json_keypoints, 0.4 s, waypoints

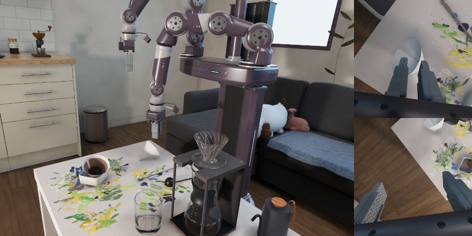R 369 -279 969, 0 1 -100, 45 89 0, 94. L 326 -96 680, -3 -2 -100, 84 54 -3, 20. Camera 916 753 1108, -61 -73 -31, -78 63 5
{"right": {"points": [369.1, -279.8, 1088.9, 342.9, -330.0, 968.8, 394.2, -228.2, 969.1]}, "left": {"points": [329.3, -94.3, 800.0, 343.1, -85.3, 679.5, 309.2, -106.9, 680.7]}}

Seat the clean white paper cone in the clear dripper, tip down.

{"right": {"points": [369.0, -279.7, 1088.9, 342.9, -330.0, 968.7, 394.1, -228.2, 969.0]}, "left": {"points": [280.3, -145.3, 795.9, 337.4, -113.0, 693.4, 302.5, -125.8, 677.9]}}
